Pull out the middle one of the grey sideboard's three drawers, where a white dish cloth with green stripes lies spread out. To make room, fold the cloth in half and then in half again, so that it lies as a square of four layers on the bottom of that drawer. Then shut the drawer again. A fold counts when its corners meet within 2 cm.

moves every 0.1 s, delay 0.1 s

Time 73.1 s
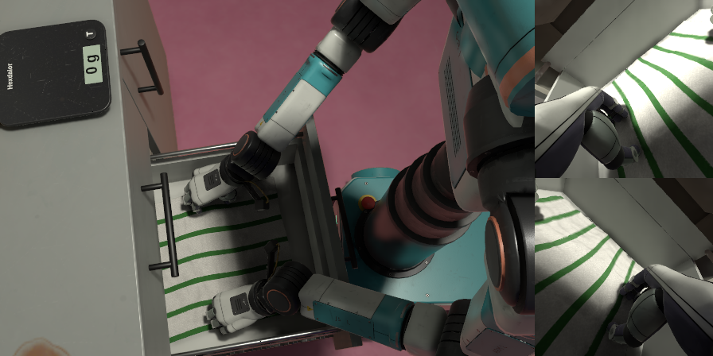C572 R470785331500600500403500477050t515515622i521580623m504580623r488580620l472582606e542693387 L482784277501600500597499523050t514485622i521420623m504421622r488419620l472418606e572695254

Rt500505500i500496500m500495500r500495500l500495501 Lt501494500i500505500m500504500r500505500l501500500
Rr500495500l500497501 L502502500m500505500l500499500
Ri500496500m500495500r500494500 Li500505500m500505500r500505500l500499500
R500503501t500503500i500494500m500495500r500494500l500496501 L501502499i500505500m500504500r500506500l500501500
Rt500503500i500494500m500495500r500494500l500495501 Li500505500m500504500r500506500l500503501
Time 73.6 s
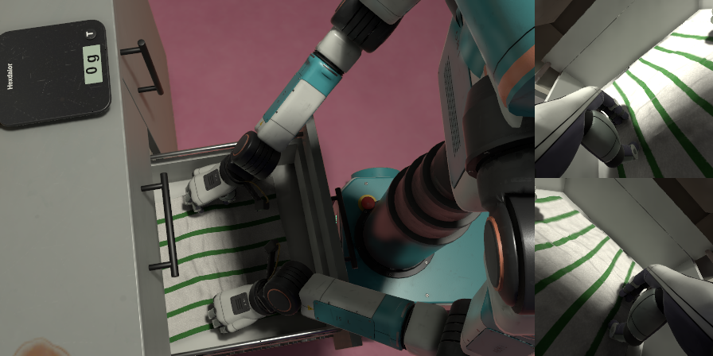C572 R470785331500600500403500477042t515518622i521575623m504574623r488573620l472578607e542693387 L482784277500600500597500524040t515481622i521426623m504426623r488425620l472416606e572695254

Rt500504500i500494500m500495500r500494500l500495500 Lt500497500i500505500m500504500r500506500
Rt500505500i500494500m500495500r500494500l500496500 Lt500496500i500505500m500504500r500506500
Ri500494500m500496500r500494500l500495500 Lt500495500i500506500m500504500r500506500l500504501
Rt500505500i500494499m500496500r500494500l500493500 Li500506500m500504500r500506500l500505501
Rt500505500i500494499m500496500r500494500l500494500 Lt501495500i500506499m500504500r500506500l500505501
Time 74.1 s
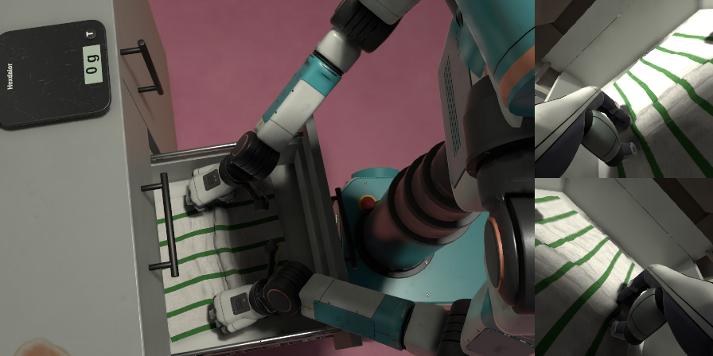C572 R469785331500600500403500477030t515521622i521565623m504567623r488564620l472570608e542693387 L482784277500600500597500524030t514478622i521435623m504432622r488435620l472421607e572695254

R501503502500500500500t500505500i500495499m500496500r500494500l500495500 Lt501495500i500505499m500504500r500506500l500505501
Rt500506500i500498500m500496500r500494500l500496500 Lt501495500m500504500r500506500l500505500
Rt500506500i500499500m500496500r500494500l500496500 Lt500495500m500504500r500506500
Rt500506500m500496500r500494499l500496500 Lt500495500m500504500r500506500l500504500
Rt500506500i500497499m500496500r500494499l500496500 Lt500495500m500504500r500506500l500506500
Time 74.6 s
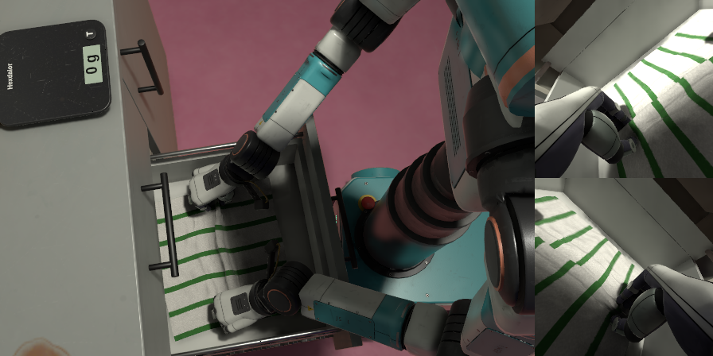C572 R470785331500600500403500477019t515526622i521560622m504560622r488554620l473562608e542693387 L482784277500600500597500524018t515473622i521441622m504439622r488445620l472429608e572695254

Rt500506500i500496499m500496500r500494500l500495500 Lt500495500m500504500r500506499l501506500
Rt500506500i500498499m500496500l500495499 Lt500495500i500495501m500504500l501506500
Rt501506500i500502501m500496501l500495499 Lt500495500m500504500l500505500
Rt501507500m500496500 Lt500495500m500504500r500501500l500504500
Rt501507500m500495500l499500500 Lt500495500i500499500m500504500l500505500
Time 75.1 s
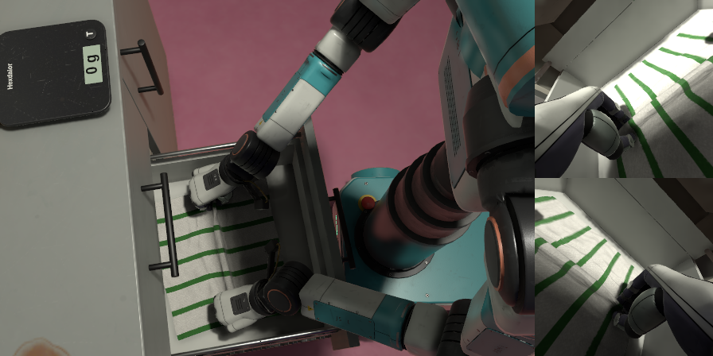C572 R469784331500600500403500477007t515533622i521558622m504554623r488547620l473554607e542693387 L482784277500600500597500524010t515466622i521436623m504445622r488452619l472438608e572695254

Rt500506500i500499500m500495500l500501500 Lt500495500m500504500l500505500
Rt500506500i500496499 Lt500495500m500504500l500505499
Rt500506500i500495499 Lt500495500m500504500l500505499
Rt500502500l500502501 Lt500496500m500504500
Rt500501499i500497499m500497499l500506501 Lt500495500i500499500l501500500
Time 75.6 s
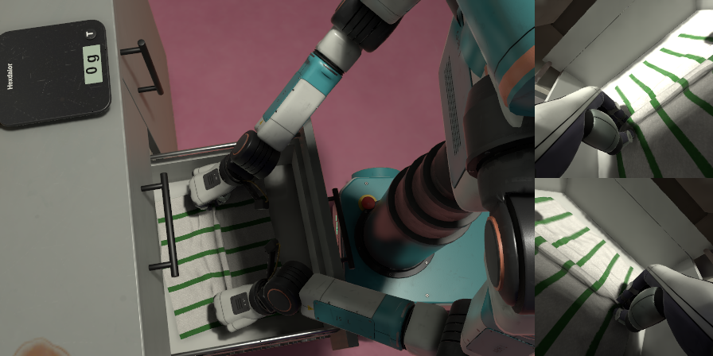C572 R469784331500600500403500477000t515539623i521556621m504550624r488547620l473555607e542693387 L482784277500600500597500523003t515461622i521436623m504450623r488452619l472446607e572695254

R501504501i500496499 Lt500497499m500501499r500499500
Rm500498499 Lt502482492i500508498m501506497r500497500l500501500
Lt505468482i499518495m501510494
Ri500496499 Lt507461473i499523492m501514492
R502503502t501511496i499496498m500497498l500497500 Lt505465475i499518493
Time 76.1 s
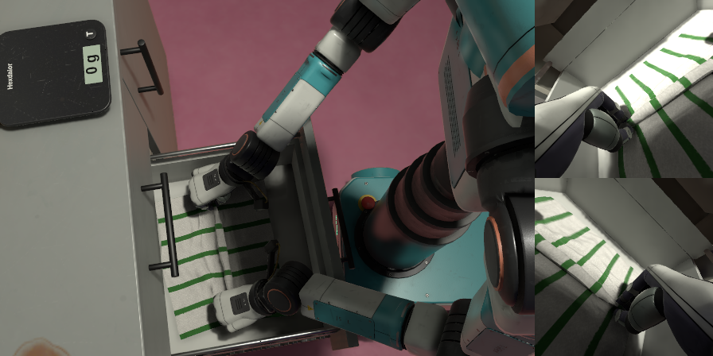C572 R469784331500600500403500476000t515537622i521553620m504549623r488547620l473560608e542693387 L482784277500600500597500524000t517455621i521441622m503451623r488449619l472447607e572695254

Rt504526488i499488495m501492496 Lm502513493
Rt506538477i498481491m501487493l500496499
Rt507539474i498479489
Rt506539474m500486492
Ri497478489l500502500
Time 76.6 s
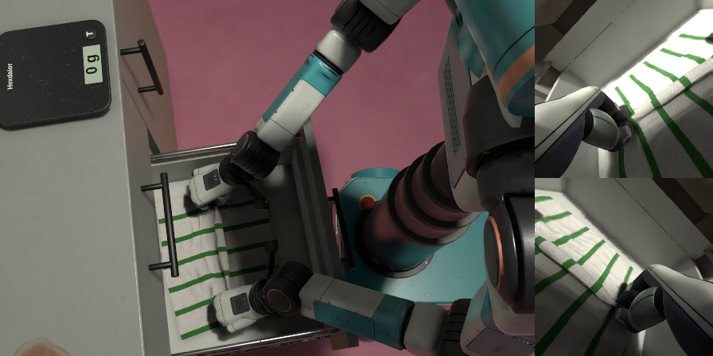C572 R469784331500600500403500476000t515540621i521552620m505549623r488547620l473556607e542693387 L482784277500600500597500524000t518454620i519441622m505451623r488449619l472447607e572695254

Ri498478489m501486493l500503501
R501500502 L501500500
R502491502t507539474i497477488 L501491500
R503480502l501498500 L503480500
R508472502500501500500l501497499 L508471500500501500500i501520493
R515468503t507540474e512495522 L514468501500502500500
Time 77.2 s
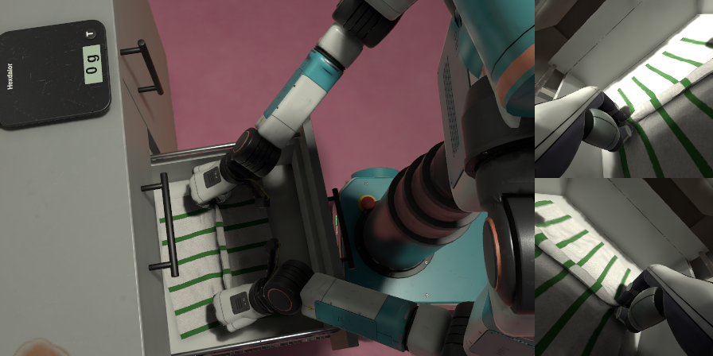C572 R470780331500600500403500477000t515541621i522552620m503548623r488547620l473558608e543693390 L483780277500600500597500524000t518454620i519440622m505451623r488449619l472447607e574694253

R522466503500502500500e517494524 L519466502500502500500m501514493l500501500
R524469503m502487492l500503500 L521469502500502500500t503466476r500501500
R514483502 L513482502
Rl500503501 Li498521492r500502500l500501500
R499500501l500503501 Lt503467476i498522492
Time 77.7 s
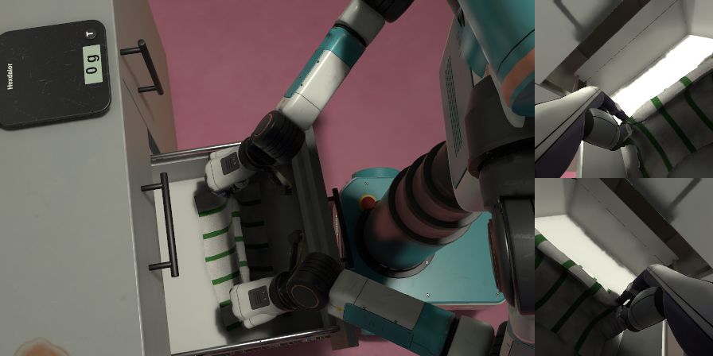C572 R480765332500600500402500479000t516541622i522553621m504548624r488547620l473558607e551690400 L492765277500600500598500521000t520452620i522439622m504458620r488450619l472448607e585689246

Rl500501500 Ll500501500
R503496501500501500500l500497500 L503496501
R514485502 L513485502500501500500t502467476i496524491r500501500l500501500
R525476502500502500500l500499500 L523476502
R529475503l500498500 L526474503500502500500e523487489
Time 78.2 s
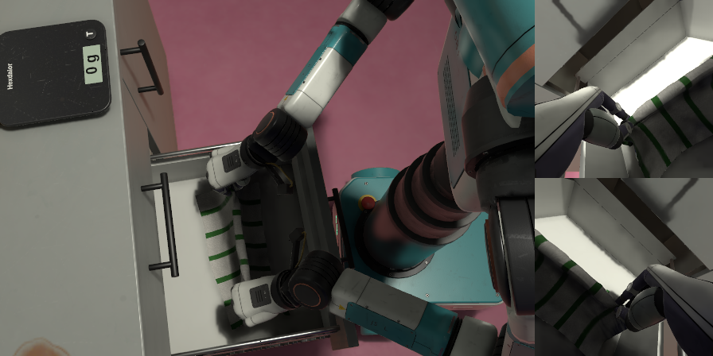C572 R482762333500600500402500480000t516541622i522553621m504549624r488547620l473558608e553690402 L493762278500600500598500520000t519450619i523438623m505461619r488451619l472449606e587688245

R529478504500501500500l500498500 L526477503e522486489
R528480504500501500500 L526480503500502500500t503469477
R526484504500502500500l500498500 L524484503
R521492503 L515495502
R513500502l500498500 L506506500
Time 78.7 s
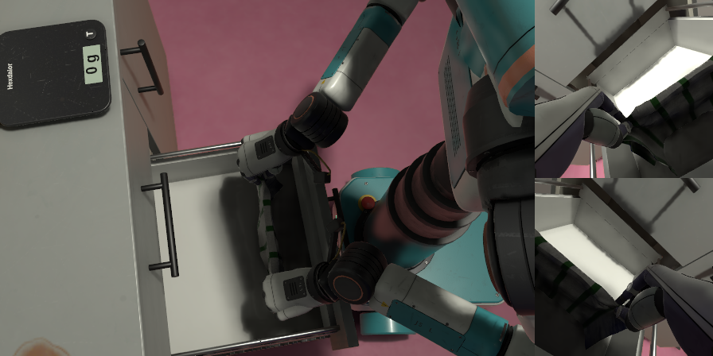C572 R497750335500600500401500483000t516541622i522553621m504549624r488547620l473556607e565687408 L507750280500600500599500517000t520448619i516436622m505460619r488452619l472450606e600681241

R501508500e497501499 L496512498
R491513498l501498500 L488513497
R484513497 L482511497500501500500t502471478
R480511497l500498500 L481510496
R479510497 L480510496
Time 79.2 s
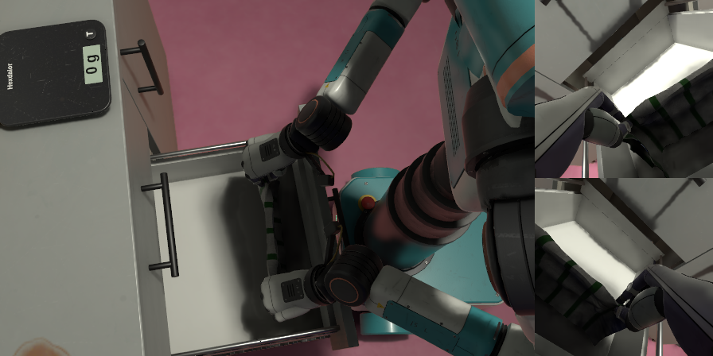C572 R497755334500600500401500484000t516541622i522553621m504549624r488547620l473553607e564688407 L504755279500600500599500516000t520447618i516436622m505460619r488452619l472450606e597683241

R479511497 L479511496
R478514497l500499500 L479514496
R478517496l500498500 L479518496
R478519497 L479520496
R478521497 L479520496e477508504
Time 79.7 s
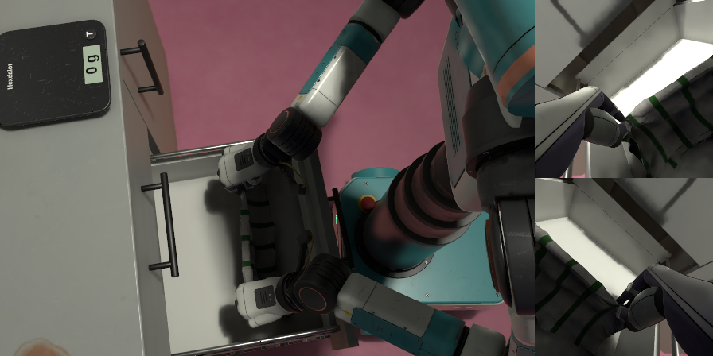C572 R485762333500600500401500483000t516541622i522553621m504549624r488547620l472551606e557690401 L493763277500600500599500516000t521447618i516436622m505461618r488452619l472450606e586688243

R478522497l501498499 L480520496e477508504
R479521497 L480520496e478507506
R481520497 L481520496e479507507
R482519497 L483518496e480506507
R483519498 L484518497e481505507
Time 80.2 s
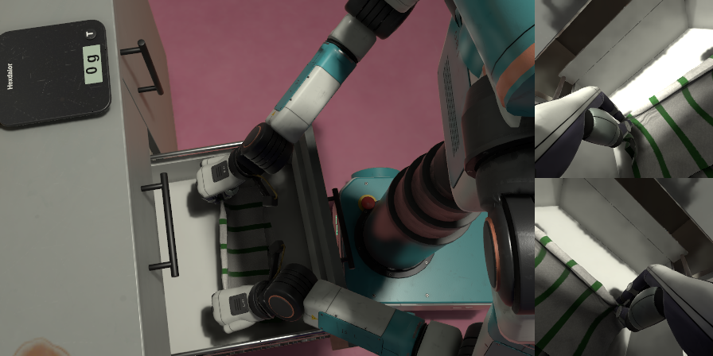C572 R474773331500600500401500484000t516541622i522553621m504549624r488547620l473548605e548693392 L482774276500600500599500515000t521446618i515436622m505461618r488452619l472450606e574692246

R484517498500500500500 L485516497e482504506
R486514497 L487513497e484503506
R488510498 L490510497e487502505
R494505499 Le493501503
L499501500
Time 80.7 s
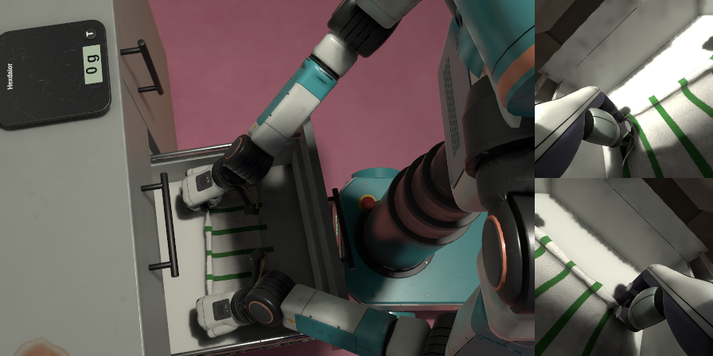C572 R465782329500600500401500484000t516541622i522553621m504549624r488547620l473548605e540693384 L474782274500600500599500516000t521446618i515436622m505461618r488452619l472450606e565694249

hold
R501500501
hold
hold
hold
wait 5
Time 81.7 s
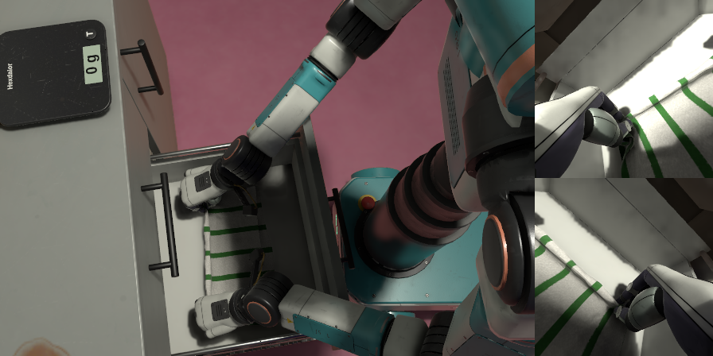C572 R465783329500600500401500484000t516541622i522553621m504549624r488547620l473548605e540693384 L474783274500600500599500516000t521446618i515436622m505461618r488452619l472450606e564694250

hold
hold
R500499500
hold
hold
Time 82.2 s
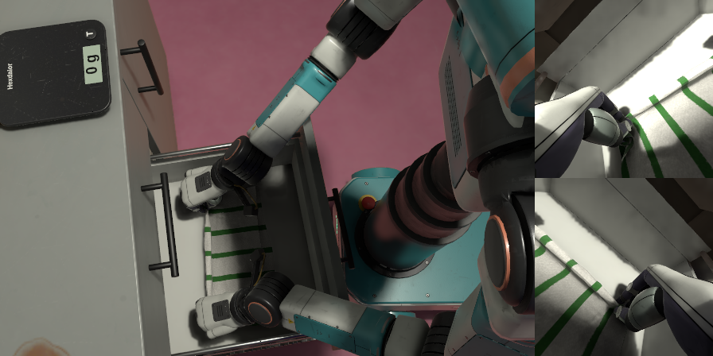C572 R465783329500600500401500483000t516541622i522553621m504549624r488547620l473548605e540693384 L474783274500600500599500516000t521446618i515436623m505462618r488452619l472450606e565694250

hold
R500500501
hold
hold
L501499499
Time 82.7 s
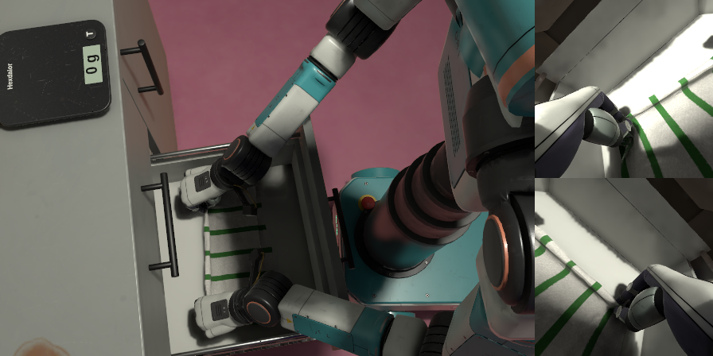C572 R465783330500600500401500484000t516541622i522553621m504549624r488547620l473548605e540693384 L473783274500600500599500516000t521446618i515436623m505462618r488452619l472450606e564694250

hold
hold
R500499500
hold
hold
L500500500
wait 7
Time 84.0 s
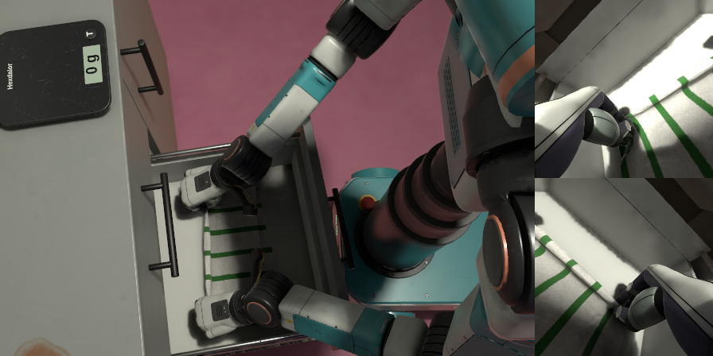C572 R465782329500600500401500484000t516541622i522553621m504549624r488547620l473548605e540693384 L474783274500600500599500516000t521446618i515436623m505462618r488452619l472450606e564694250

hold
hold
hold
hold
hold
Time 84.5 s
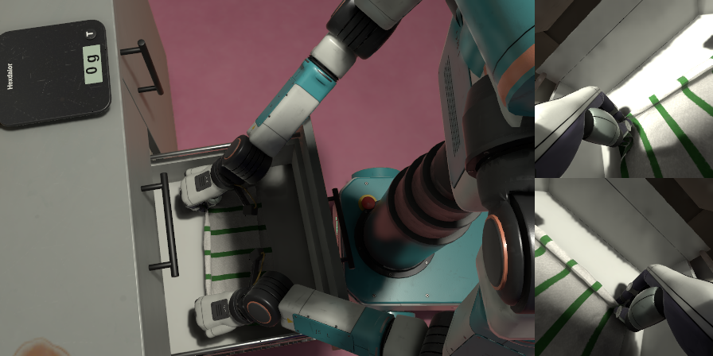C572 R465782330500600500401500484000t516541622i522553621m504549624r488547620l473548605e540693384 L474783274500600500599500516000t521446618i515436623m505462618r488452619l472450606e564694250

hold
hold
hold
R500500500
hold
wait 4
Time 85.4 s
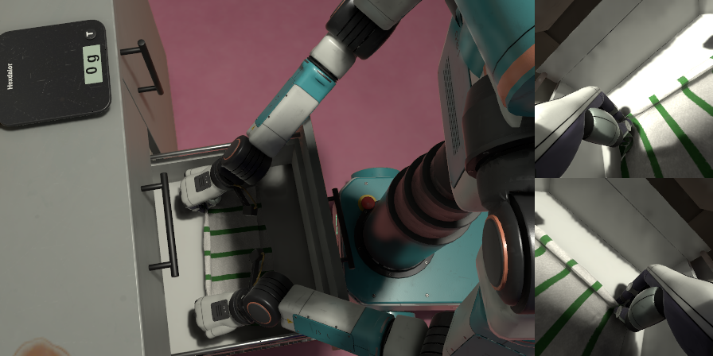C572 R465783329500600500401500484000t516541622i522553621m504549624r488547620l473548605e540693384 L474783274500600500599500516000t521446618i515436623m505462618r488452619l472450606e564694250

hold
hold
hold
hold
hold
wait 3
